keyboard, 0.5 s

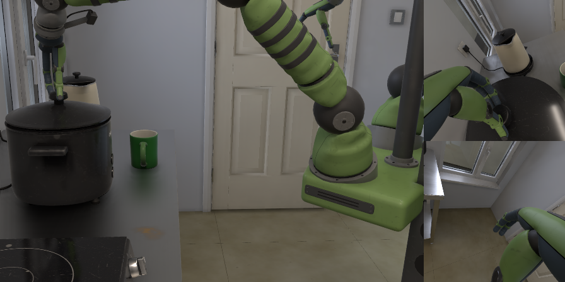R 353 188 1728, 0 100 0, -77 0 64, 118, tips 15 -28 141, 23 110 144, 6 110 144. L -358 250 1144, 1 100 -1, 48 -2 -88, 38, tips 15 -16 147, 23 -70 144, 6 -68 144. Camera 1407, 1 30 95, 100 -2 0

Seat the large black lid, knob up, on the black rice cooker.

L> z2 thumb -4 35 1 index 3 -26 8 middle 0 -12 4
